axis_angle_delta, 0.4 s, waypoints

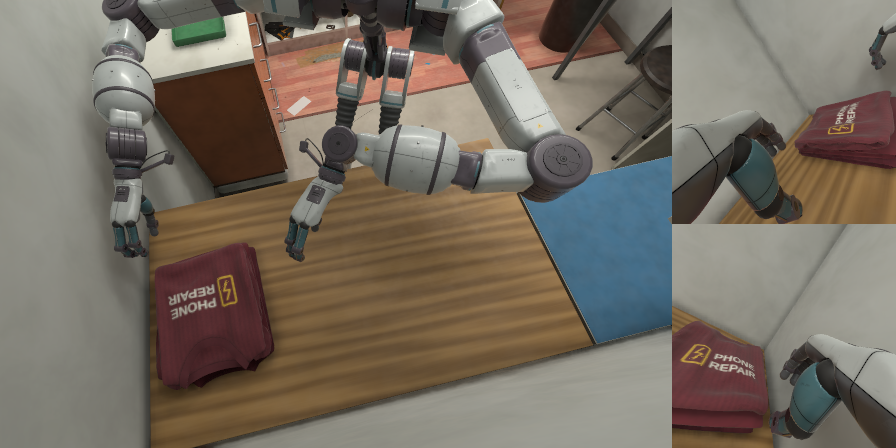R 786 -411 962, 41 10 -91, 88 20 42, 57, tips 21 19 153, 30 96 155, 6 97 154. L 676 7 986, 39 -5 -92, -91 15 -39, 83, tips 21 -6 153, 30 -110 155, 6 -110 155. Base. Camera 947 209 1801, -37 -16 -92, -28 96 -5

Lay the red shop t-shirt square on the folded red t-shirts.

right position: 0.0 0.0 0.0; rotation: -0.69 0.49 -0.54 0.1; gripper: 5.7; thumb: 0.0 0.0 0.0; index: 0.0 0.0 0.0; middle: 0.0 0.0 0.0
left position: 2.5 7.2 -0.2; rotation: -0.02 0.14 -0.99 6.2; gripper: 9.1; thumb: 0.0 0.5 0.0; index: 0.0 -0.5 0.0; middle: 0.0 -0.4 0.0
base: 0.0 0.0 0.0
